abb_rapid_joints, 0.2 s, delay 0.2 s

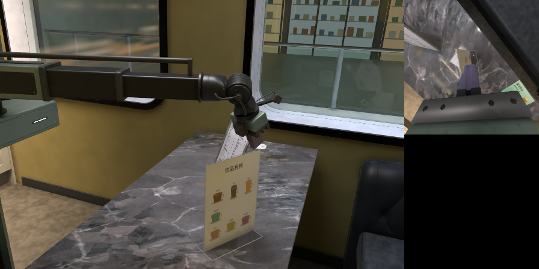R joints -15 184 185 18 -72 -46, 833 271 351, 23 37 -90, 85 -53 0, 0. Torso joints 797. Base. Camera 1039 -679 725, -34 87 -35, 93 37 2
MoveAbsJ [-15.4,183.7,185.4,17.9,-71.6,-45.7], vmax, fine, tool0;
g_MoveTo 0.0;
Set_torso [796.5];
Set_base [0.0,0.0,0.0];

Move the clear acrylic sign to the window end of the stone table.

MoveAbsJ [-14.6,157.9,159.6,17.9,-71.6,-45.6], vmax, fine, tool0;
g_MoveTo 40.0;
